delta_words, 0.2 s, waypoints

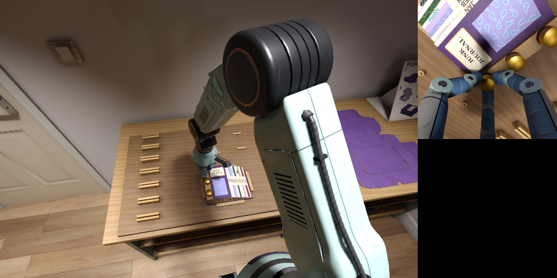R -14 681 386, 0 100 -1, -89 0 -47, 15, tips 0 -16 146, 14 8 146, -13 9 146. Base. Head -9 52. Camera 764, 0 78 62, 100 0 0

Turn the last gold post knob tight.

R up 1 cw 28 close 15t500516491i479489486m519487487 B500500500
